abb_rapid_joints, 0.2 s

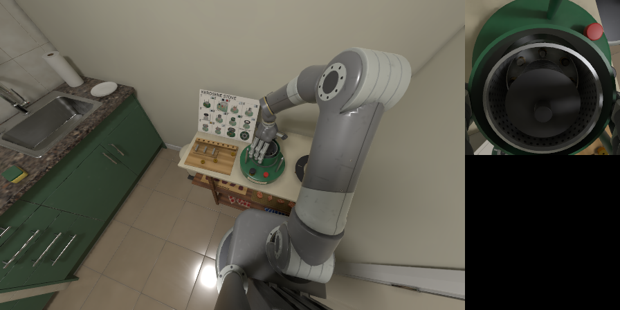R joints -2 32 17 109 -34 56 -135, 540 107 1000, -7 -12 -99, -87 50 0, 150, tips 0 -88 177, 30 95 177, 0 85 179, -30 95 176. Torso joints 853. Base. Camera 8 173 1709, 52 12 -84, 23 -97 0
MoveAbsJ [-2.0,32.3,16.6,108.7,-33.9,55.5,-134.6], vmax, fine, tool0;
g_MoveTo 149.8;
Set_thumb [0.0,-88.1,176.7];
Set_index [30.3,94.7,176.5];
Set_middle [0.0,84.9,179.5];
Set_ring [-30.3,94.7,176.1];
Set_torso [853.4];
Set_base [0.0,0.0,0.0];

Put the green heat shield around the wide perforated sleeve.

MoveAbsJ [-2.0,32.3,16.7,108.8,-33.9,55.4,-134.5], vmax, fine, tool0;
g_MoveTo 134.7;
Set_thumb [0.0,-75.1,181.0];
Set_index [30.3,94.3,176.7];
Set_middle [0.0,66.9,184.0];
Set_ring [-30.3,94.5,176.2];
Set_base [-0.1,0.0,0.0];
